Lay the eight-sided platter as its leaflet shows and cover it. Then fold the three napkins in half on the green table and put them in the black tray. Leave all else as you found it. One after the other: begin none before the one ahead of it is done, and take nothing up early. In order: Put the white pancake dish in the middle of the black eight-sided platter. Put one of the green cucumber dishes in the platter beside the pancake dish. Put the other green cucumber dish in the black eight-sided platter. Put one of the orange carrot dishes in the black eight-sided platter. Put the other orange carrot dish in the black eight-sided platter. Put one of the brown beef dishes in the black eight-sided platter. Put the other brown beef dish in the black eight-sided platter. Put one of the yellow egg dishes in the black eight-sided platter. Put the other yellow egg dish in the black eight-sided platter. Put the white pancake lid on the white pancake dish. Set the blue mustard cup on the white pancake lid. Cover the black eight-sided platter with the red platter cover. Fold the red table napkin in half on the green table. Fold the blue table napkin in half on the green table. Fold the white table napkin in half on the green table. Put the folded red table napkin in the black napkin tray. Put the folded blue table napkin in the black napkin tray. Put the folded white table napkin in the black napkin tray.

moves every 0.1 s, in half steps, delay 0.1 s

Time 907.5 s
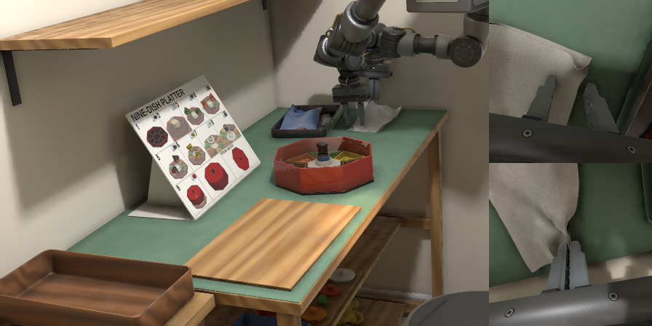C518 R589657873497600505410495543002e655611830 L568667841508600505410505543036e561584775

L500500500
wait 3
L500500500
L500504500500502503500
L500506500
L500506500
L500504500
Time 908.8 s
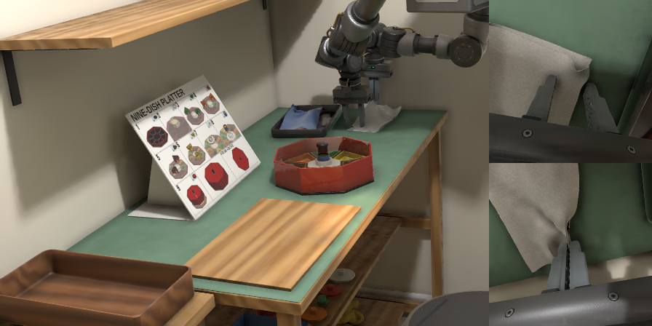C518 R589656873497600505410495543002e655611830 L568669842506600505410503544036e561584775

L504506498500500497500
L507506498500500497488
L508506496
L508506493500500497493
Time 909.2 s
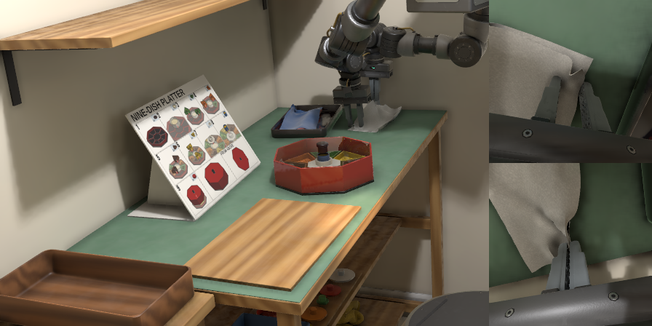C518 R589657873497600505410495543002e655611830 L569669842507600505410504544025e561584775

L508506493498500496500
L507504495498500496494
L508506493498500496500
L508506493497500495493
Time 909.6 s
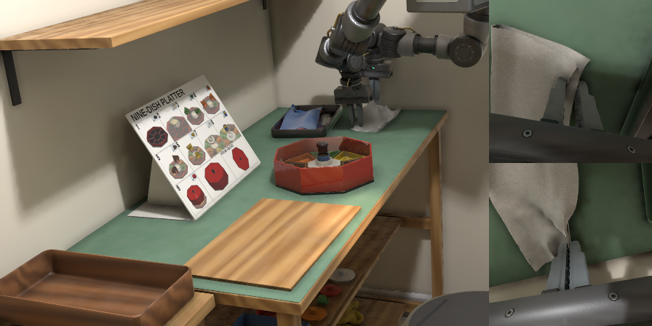C518 R589657873497600505410495543002e655611830 L570668841509599505410506544013e562584775

L510504490497500495493
L509504492497500495495
L507506495498500496495
hold
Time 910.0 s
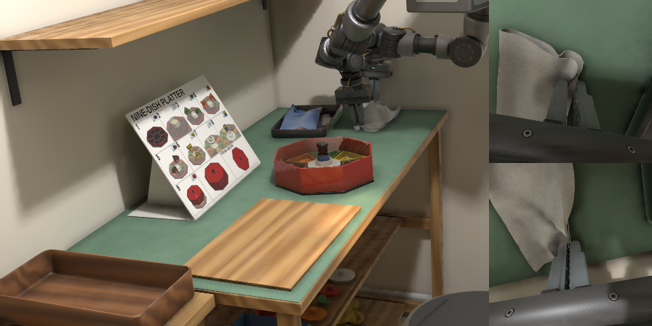C518 R589657873497600505410495543002e655611830 L572668840512599503411509544009e562583776

hold
hold
hold
hold
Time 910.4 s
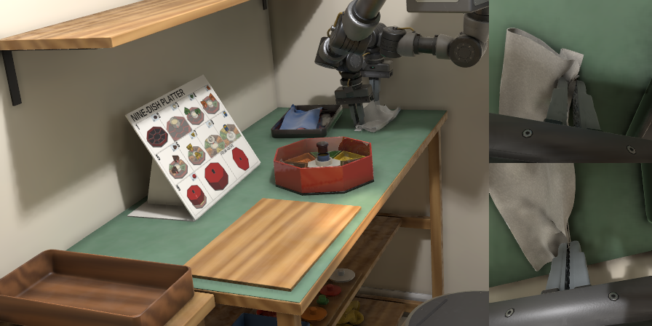C518 R589657873497600505410495543002e655611830 L572668840512599503411510544009e562583776

L500500500500500500500
hold
hold
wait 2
L501504498500500500510
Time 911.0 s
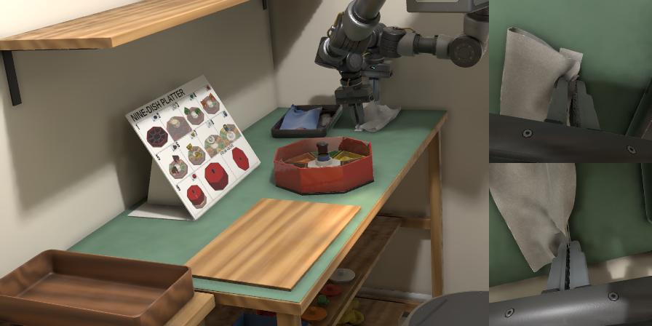C518 R589657873497600505410495543002e655611830 L572668840512599503411510544008e562583776

R500498500 L502506497
R500494500502500501500
R500492500500500503500 L497506500500500500492
R499492502500500503500
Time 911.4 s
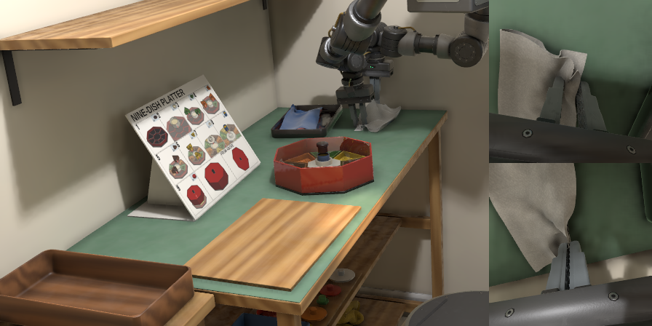C518 R589655872497600506410494543002e656611830 L572668840512599503411510544018e562583776

R499490502
R502486501502500501500
R502486501 L497506500
R502488501500500503500
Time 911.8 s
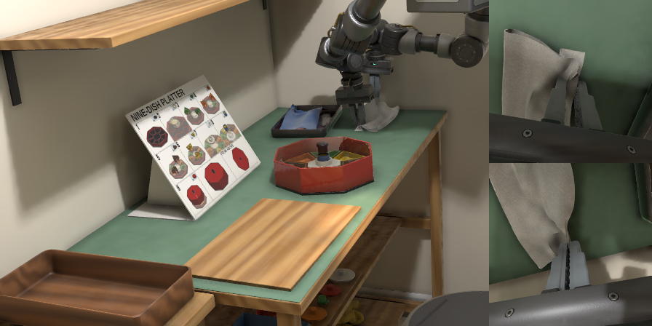C518 R589653873495600506410493543002e656612830 L572668840512599503411510544012e562583776

R499486502502500504500
R499488502 L497504500498498499503
R499488502502502501500 L496504502
R500488503 L496506502500500500500
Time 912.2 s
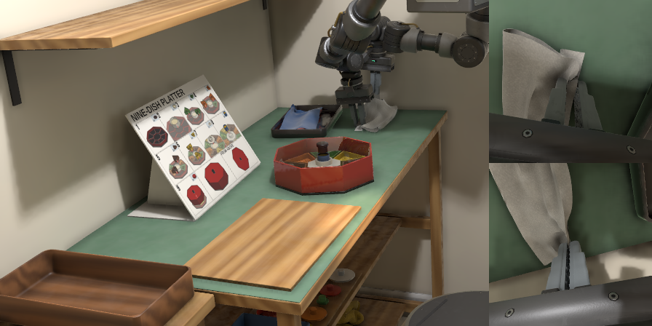C518 R590651872493600507410491542002e658612830 L572668840512599503410510543012e562583777

R500488503502500501500
hold
R499496502
hold
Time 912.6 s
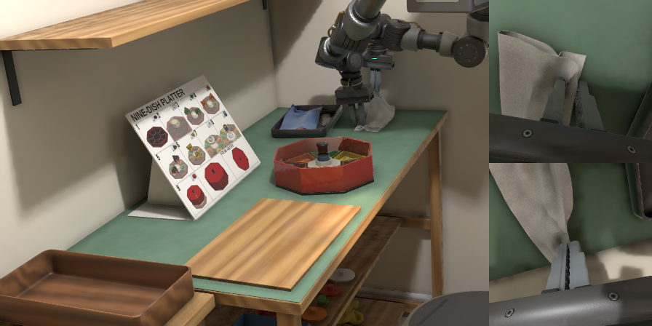C518 R590649872492599508410490543002e658612831 L572668840513599503410510543014e562582777

hold
hold
L496504502
L494502501502500501503
L494498501
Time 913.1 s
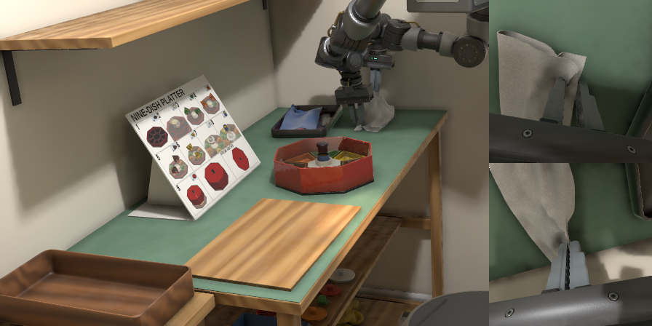C518 R589649872492599508410490543002e658612831 L572668841513599503410510543015e562582777

L494494501503500502506
L494490501504500501500
L496488502506500502503
L495486503506500502500
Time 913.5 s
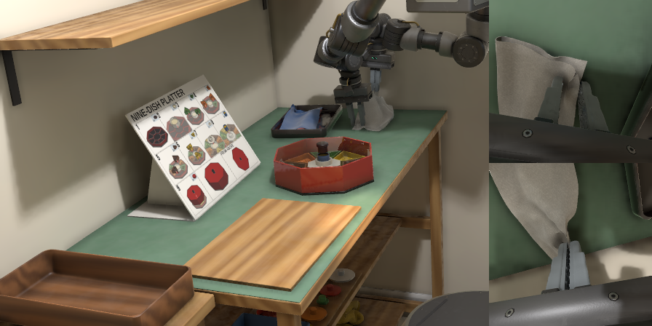C518 R589649873493599508410490543002e658612831 L571667841512599505410509543021e561584775

R500500500 L495486503506500502503
R500500500499500502500 L495484503506500499500
R500500500 L498482503508498499504
L498482503510498498500
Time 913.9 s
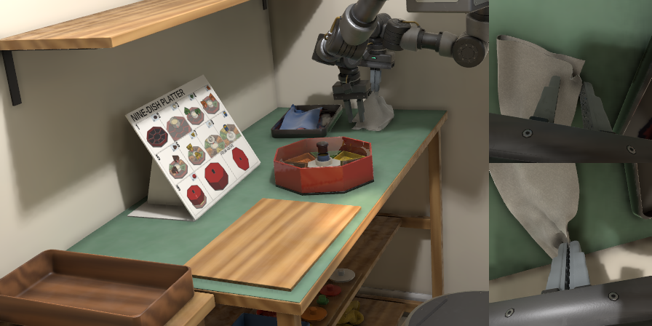C518 R589648873492599508410490543002e658612831 L570664841511599509410506543027e559586772

L497482500508500499500
L496482502508500499500
L499486502507500498503
L499490502504500498500
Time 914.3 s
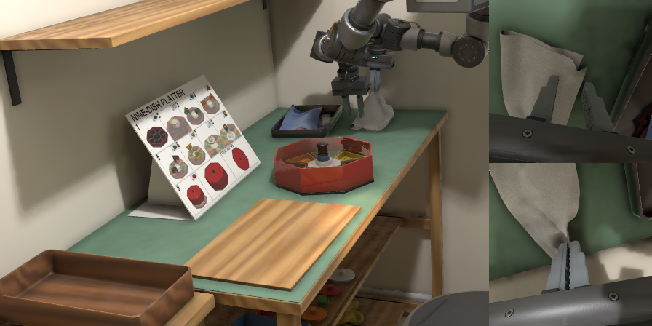C518 R589648873492599507410489543002e658612830 L569660842511598515410504543031e557588768

L499494502503500500500
hold
hold
hold
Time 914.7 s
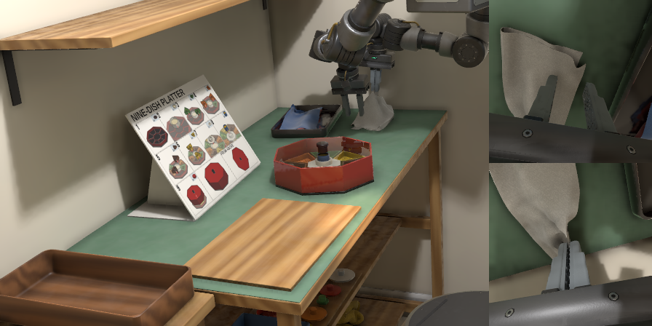C518 R589648873492599507410489543002e658612830 L569659842512598518410503543034e557589767

R500502500 L500498500
R500506500501500498500 L501498498
R502512501 L502496497502500501500
R500516503500500497500 L504496495500500503500
R500520503499500494500 L504496495500500503500
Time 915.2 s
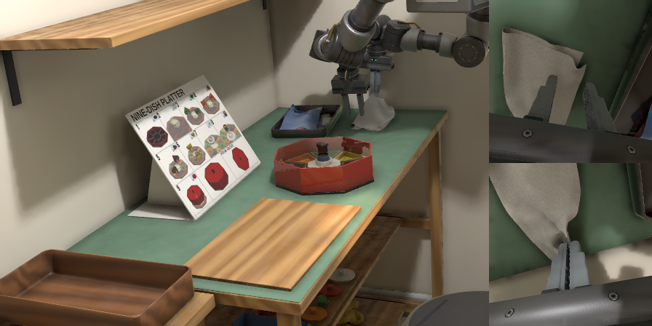C518 R590650873493599508410490543002e658612831 L569659842511598518410503543034e557590766

R499522504 L504496495500500503500
R501524506501500496500 L504496495502500504500
R501524506501500496500 L504494495
R499524504 L505494494500500503500
